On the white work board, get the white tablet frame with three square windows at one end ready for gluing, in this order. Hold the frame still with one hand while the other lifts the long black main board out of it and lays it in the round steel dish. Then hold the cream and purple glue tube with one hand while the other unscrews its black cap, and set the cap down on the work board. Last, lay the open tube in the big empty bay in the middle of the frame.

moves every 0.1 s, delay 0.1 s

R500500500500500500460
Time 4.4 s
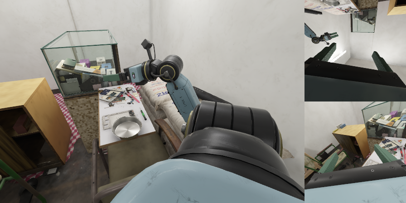C535 R465549369410524537541513590110e551597329 L414546252500512599403477503110e423592145

R501505502499502498460
R502513505497504496460
R502522508495507494460
R503529510494509491460
R504532511493511490473
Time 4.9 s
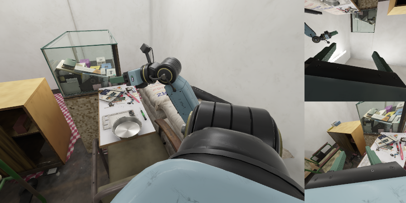C535 R466558372417535543551515585047e553598328 L414546252500512599403477503110e423592145

R505533512492511490500
R505534512492511489500
R505534511492511489500
R505534511492512490500
R505534511493512490500
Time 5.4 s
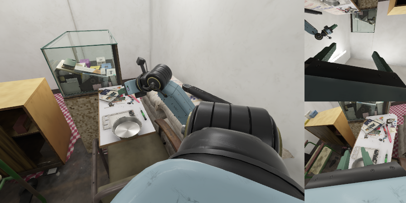C535 R469576379436557552570515569035e553597328 L414546252500512599403477503110e423592145

R505533511493511489500
R506533510492511489500
R506533510492511489500
R505533510492511489500e495495509
R505531509493511490500e500489513
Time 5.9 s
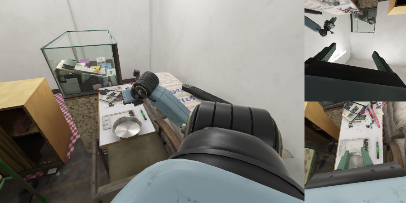C535 R472595384461575554586508551035e550596332 L414546252500512599403477503110e423592145

R506529509493510491500e503485515
R505525507494508492500e503485515
R503519505496506494500e502485514
R502512503497504496500e502489510
Re501495504
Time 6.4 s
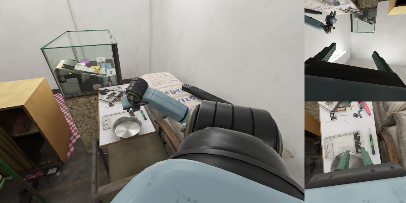C535 R474606388479584551593500538035e552588339 L414546252500512599403477503110e423592145

hold
hold
R500501502500500500519
R498510510500501500500
R495519519500502500500
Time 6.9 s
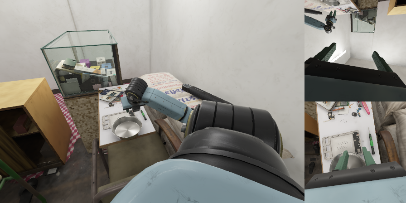C535 R474608390480584551593500537054e551588339 L414546252500512599403477503110e423592145

R493527526500502500500
R493531528500502501500
R494529522
R495523514
R497513507501500500500
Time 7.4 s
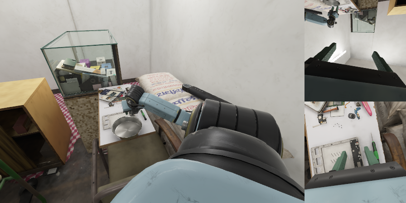C535 R471623402481584551594501535054e546590339 L414546252500512599403477503110e423592145

hold
hold
hold
R500501500
R500502500
R500503500
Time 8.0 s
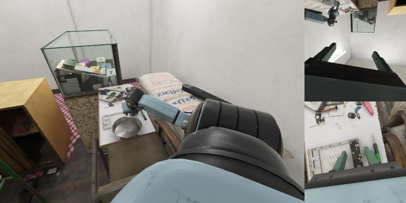C535 R470624402481584551594500535054e546591339 L414546252500512599403477503110e423592145

R500504500
R500504500
R500503500
R500503500
R500500500
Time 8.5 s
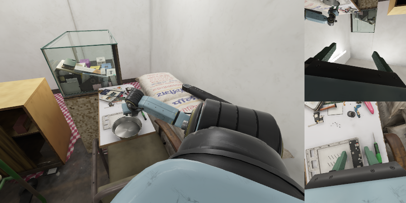C534 R470626402481584551594500535054e545591338 L414546252500512599403477503110e423592145

hold
hold
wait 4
R501499500500500500460
R501499500500500500460
R500500500500500500460
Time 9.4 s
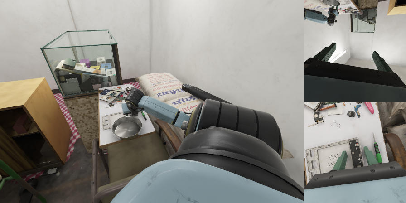C535 R471625402481584551594500535036e546591338 L414546252500512599403477503110e423592145

R499500500500500500490
R500500500500500500490
R500500503500500500490
R499500506
R498500509
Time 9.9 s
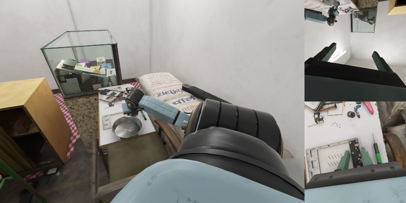C535 R470626404481584551594500535035e545591339 L414546252500512599403477503110e423592145

R498500510
R498500509
R499500507
R499500504
hold
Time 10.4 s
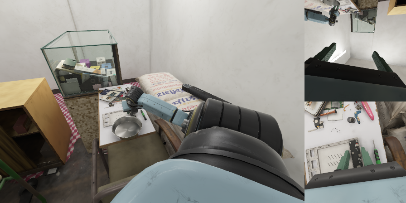C535 R470626408481584551594500535035e543590340 L414546252500512599403477503110e423592145

hold
R500500500500500500519
hold
hold
hold
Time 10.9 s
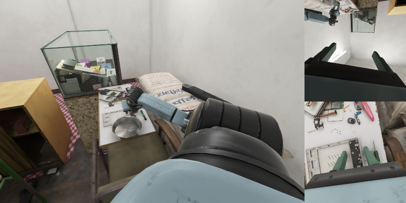C535 R469626408481584551594500535054e543590341 L414546252500512599403477503110e423592145

R501498500
R502488499
R506477496500500500481
R518476488
R531481479
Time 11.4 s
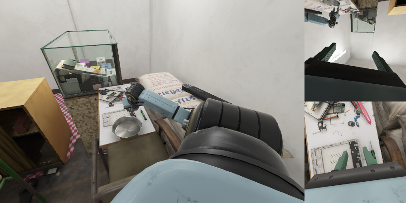C535 R475617404481584551594500535035e548587341 L414546252501512599403477503110e423592145

R536485475500500499500e536499485
R535488475e532502481
R529491480
R522493486
R512497492
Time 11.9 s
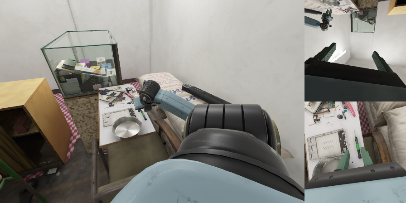C535 R490611394481584551594500535035e563587333 L414546252501512599403477503110e423592145

hold
hold
hold
R498509504500500500493
R496518509500499500500
R495523512
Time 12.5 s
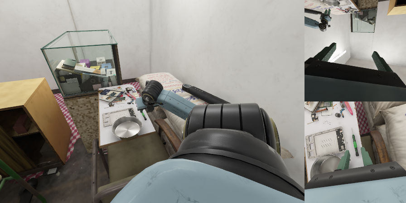C535 R490614394481584551594500535028e563588332 L414546252500512599403477503110e423592145

R495524512
R496521511
R497516508
R498509504
hold
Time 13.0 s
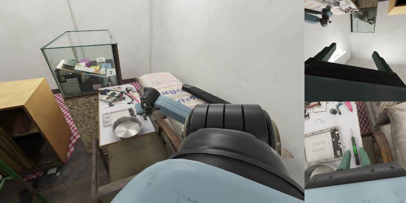C535 R488625400481584551594500535028e560590332 L414546252500512599403477503110e423592145

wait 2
R500501500
R500503500
R500504500
R500503500
R500503500
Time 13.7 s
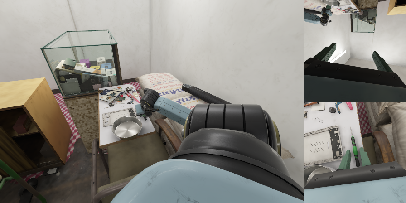C535 R488626400481584551594500535028e560590332 L414546252500512599403477503110e423592145

R500504500
R500500500
hold
hold
hold
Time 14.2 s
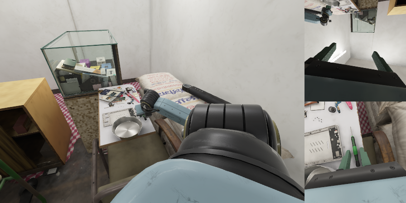C535 R488626400481584551594500535028e560590332 L414546252500512599403477503110e423592145

hold
hold
R500500501500500500472
hold
hold
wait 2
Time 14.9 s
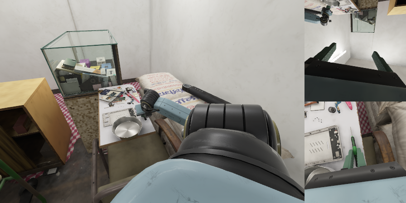C535 R488626400481584551594500535012e560590332 L414546252500512599403477503110e423592145

hold
R500487500 L499503504500500495460
R500472499 L498507508499500490460
R499460498499499500500 L498510511499500486460
R497453496499498500500 L498512512499500484460
R491453489499496499500 L497513513499500482462
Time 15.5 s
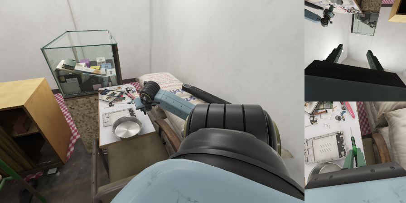C535 R487610399480584550593500537011e561585337 L413550257503513599400496504059e424594149

R484457480499494498500 L497513514499499481500
R476467471498491497500 L497512514499499482500
R470478464497488497500 L497512514498500482500
R466486460497487497500e486481519 L497513514498500482500
R465492458497487497500e485476521 L497513514499500482500
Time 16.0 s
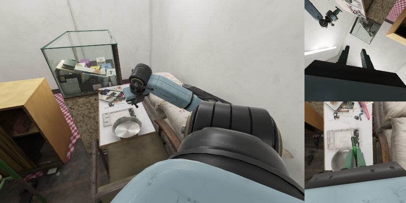C535 R474594383476587544585497553011e554576347 L411557265507513599405531503035e426599157

R466495458496486497500 L497513513499499481500
R465495458496486497500 L497512513499499481500
R464495457496486497500e466492513 L497512514499500482500
R465495457497486497500e464492511 L497513514499500482500
R466494458497486498500e461497507 L497513514498500482500
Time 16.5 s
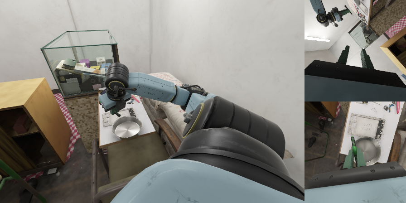C535 R455591360473591532569495572011e538569355 L410564272512512599422562502035e429603164

R465495457496486498500e457497505 L497512514498500482500
R465495457496486497500e456493504 L497512514499499482500
R466494458497487497500e455489502 L497512513499499481500
R467494458497487497500e456487500 L497512514499500481500
R467494458497486497500e456484498 L497512514499500482500
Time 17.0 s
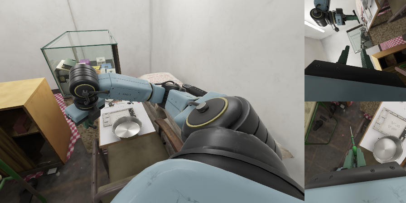C535 R436588337471594520548496588011e513565356 L408570280516509598449586500035e432605172

R467494457497486497500e456480496 L497512514499499482500
R467494458497487497500e457484492 L497512514499499482500
R468494460496488497500e458490487 L496512514498500482500
R471495463497488497500e462488486 L496512514498500482500
R477495470498490498500e471489488 L497512514499499482500
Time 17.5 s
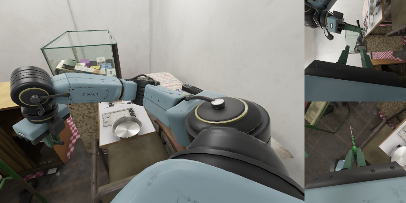C535 R419585314474596508525499597011e490557351 L406577288518506598481598497035e435607179

R483496478498493499500e479493490 L497512513499499481500
R491499488e489499494 L497512514499500481500
L496512514499500482500
L497511513498500483500
L497510512499500484500
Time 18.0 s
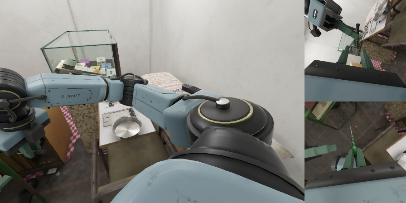C535 R414584308475597504519501598011e484555348 L405583296519502598516599495035e438608186

R500500500500499500500 L497509510499499487500
L498507508499499491500
L499503504499500495500
hold
hold
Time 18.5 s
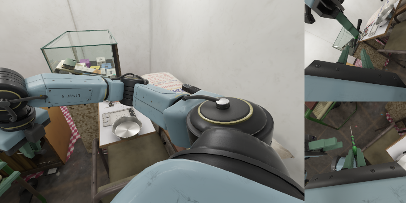C535 R414584308475597504518501598011e484555348 L404586299519500598531595494035e439607189

hold
L502500509500500500495
L504499519
L505499524
L505499524501499501500
L504499522
